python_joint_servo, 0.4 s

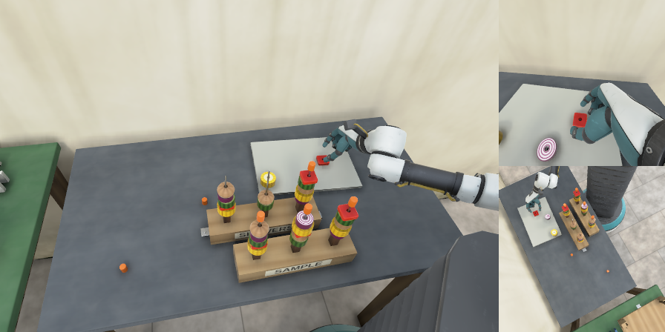R joints -12 30 93 -6 -45 95, 426 -458 72, 47 20 -86, 40 -92 0, 30, tips 15 16 125, 15 78 125, 7 44 75, -10 40 66, -21 39 59. Torso joints 450. Base. Camera 327 265 791, 29 -58 -76, -87 -48 4
arm.servo_j([-0.208, 0.517, 1.618, -0.102, -0.782, 1.667])
arm.gripper.move(0.030)
arm.move_thumb(0.015, 0.016, 0.125)
arm.move_index(0.015, 0.078, 0.125)
arm.move_middle(0.007, 0.044, 0.075)
arm.move_ring(-0.010, 0.040, 0.066)
arm.move_little(-0.021, 0.039, 0.059)
torso.move(0.450)
base.move(0.000, 0.000, 0.000)

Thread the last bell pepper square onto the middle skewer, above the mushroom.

arm.servo_j([-0.181, 0.496, 1.529, -0.136, -0.736, 1.705])
arm.move_middle(0.007, 0.044, 0.074)
arm.move_little(-0.022, 0.039, 0.059)
